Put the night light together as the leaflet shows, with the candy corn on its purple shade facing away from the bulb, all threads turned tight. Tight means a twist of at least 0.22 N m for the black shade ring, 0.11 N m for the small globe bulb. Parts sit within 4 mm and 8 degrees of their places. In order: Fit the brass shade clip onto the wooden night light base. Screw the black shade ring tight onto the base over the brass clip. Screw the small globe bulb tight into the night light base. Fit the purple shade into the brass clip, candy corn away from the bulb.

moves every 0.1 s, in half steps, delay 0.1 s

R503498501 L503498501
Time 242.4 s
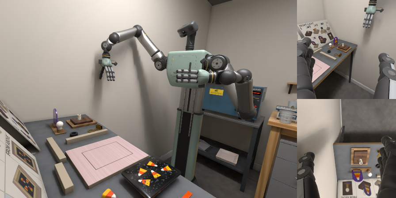C510 R420514519500600501575500434126t500425645i523574647m500574647r477574647e472409570 L543501438403506523523505597126t500576645i523426647m500426647r477426647e657545455

B502501504
B509503514
L502500499 B517507528
B525510542
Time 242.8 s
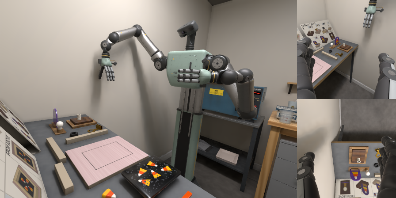C510 R420514513500600500577500436126t500425645i523574647m500574647r477574647e471409566 L545500436402507520521505598126t500576645i523426647m500426647r477426647e658545454

B531513554
B537516563
R504498499 B541518569
B542519573
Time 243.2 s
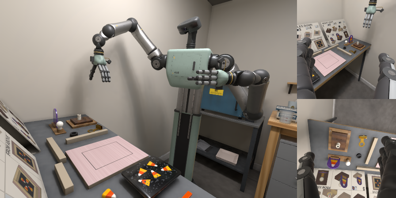C510 R422514468500600501587500450126t500425645i523574647m500574647r477574647e464410534 L558501413400507503504505600126t500576645i523426647m500426647r477426647e666545453

B542519573
B540518571
B537516564
B533515558
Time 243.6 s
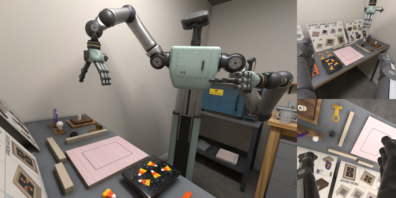C510 R437514415500600501596500470126t500425645i523574647m500574647r477574647e463409489 L582501391402507482482504598126t500576645i523426647m500426647r477426647e678545453

B527512547
B520508534
B512504520
hold
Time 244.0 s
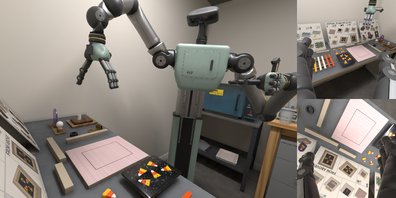C510 R451514386499600501599501483126t500425645i523574647m500574647r477574647e468409459 L598501380405506469470504595126t500576645i523426647m500426647r477426647e686545455

hold
hold
hold
hold
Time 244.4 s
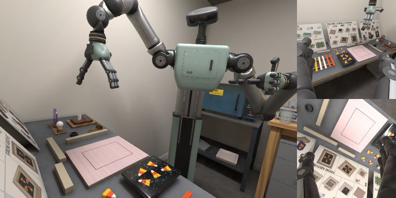C510 R451514386500600500599500483126t500425645i523574647m500574647r477574647e468409457 L597500382405506469469505595126t500576645i523426647m500426647r477426647e686545455

hold
hold
hold
hold
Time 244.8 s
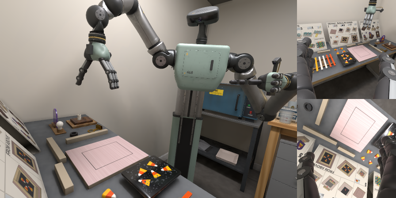C510 R451514385500600501599501483126t500425645i523574647m500574647r477574647e468409456 L598501380405507469469505595126t500576645i523426647m500426647r477426647e686545455

hold
Ri500501500r500501500
Ri500508497r500508497
Ri500514493r500514493
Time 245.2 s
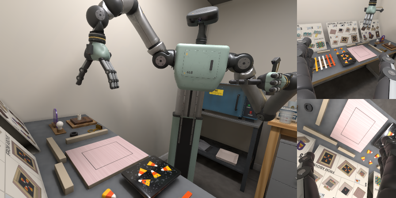C510 R451514385500600501599500483126t500425645i523575647m500574647r477575647e468409456 L598501381405507469469505595126t500576645i523426647m500426647r477426647e686545455

Ri500519489r500519489
Ri500515491r500515491
Ri500513491r500513491
Ri500511492r500510492
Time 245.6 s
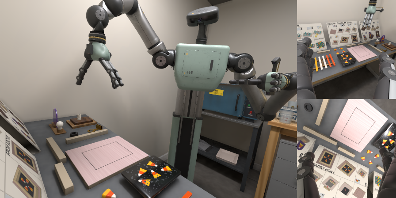C510 R451514385500600501599500483126t500424645i523594636m500574647r477594636e468409456 L598501381405507469469505595126t500576645i523426647m500426647r477426647e686545455

Rr500507494
hold
R500502506501498502500t500503500m500498500
R496512518501490504500t500506500m500494500r500501499e488508502
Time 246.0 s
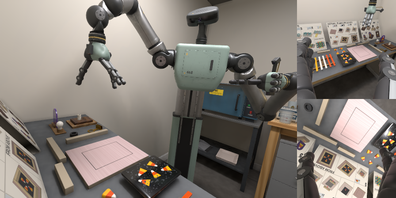C510 R451514385500600501599501483126t500424645i523601630m500574647r477602630e468409456 L598501381405507469469505595126t500576645i523426647m500426647r477426647e686545455

R492526537505482507500t500509500m500491500e474518511
R487544560510470509500t500510500m500490500e464528517
R482556574513460512500t500510500m500490500e454536521
R479564582516456514500t500508500m500490500e449544523
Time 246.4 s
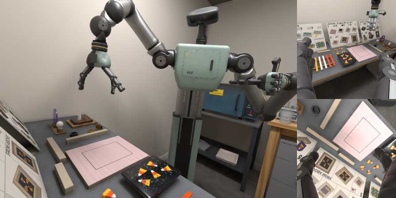C510 R449522395493600505600507501110t500435645i523601631m500563647r477602629e463413459 L598501381405506469469505595126t500576645i523426647m500426647r477426647e686545455

R479566584516454514500t500507499m500489499e454544521
R480566586519454512500t500506499m500489499e472530510
R482564585521456512500t500506500m500489500
R483564583521456512500t500507500m500489500
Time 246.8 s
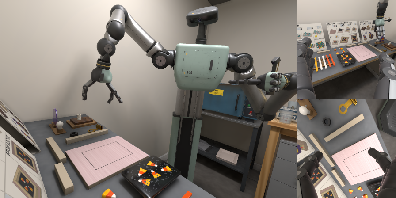C510 R444536413481597514592513536089t500443645i523601631m500549646r477603629e454421464 L597501381405507469469505595126t500576645i523426647m500426647r477426647e686545455

R482566585522456509500t500508500m500489500
R481566583524458508500t500509500m500489500
R479566584524458508500t500509499m500489500
R481568583525458506500t500509500m500488500
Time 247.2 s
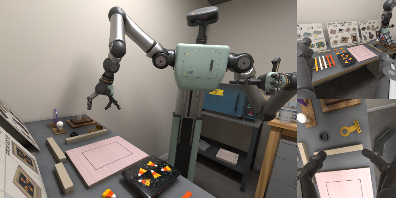C510 R439551431469592523574509566068t500451645i523601631m500537646r477603629e452425461 L598501381405507469469505595126t500576645i523426647m500426647r477426647e686545455

R484572578523464505500t500509500m500488500
R485580565514480503500t500509500m500494500
R489576546504492501500t500510500m500495500
R494556530t500511500m500496500
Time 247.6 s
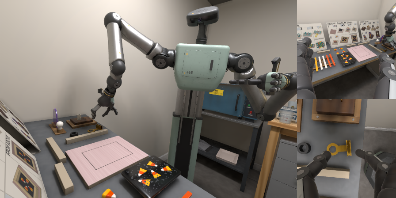C510 R435567447461588528558500581047t500461645i523601631m500525646r477603629e448435455 L598501381405507469469505595126t500576645i523426647m500426647r477426647e686545455

R498534518500500500500t500512500m500497500
R501514508t500506500m500498500
Rt500511497i500499500m500483494r500497503
R503498501t500502500i500502498m500499500r500500501
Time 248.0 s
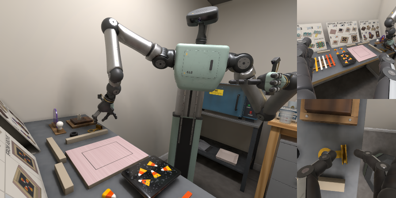C510 R434574450461588528558500582033t500471645i523601631m500522646r477602629e445442453 L598501381405507469469505595126t500576645i523426647m500426647r477426647e686545455

Rt500504500i500502498m500503501
R500502500i500503498r500501499
R501508496i500504496
R501518496i500503497r500502498
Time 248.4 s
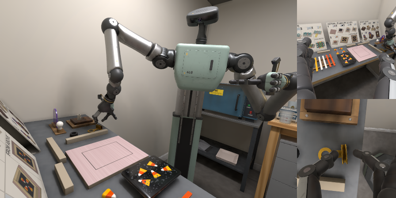C510 R434575449461588528558500582027t500476645i523600631m500521646r477601631e445443453 L598501381405507469469505595126t500576645i523426647m500426647r477426647e686545455

R501526496499500503500e503522473
R501528497
R502524499
R503516501
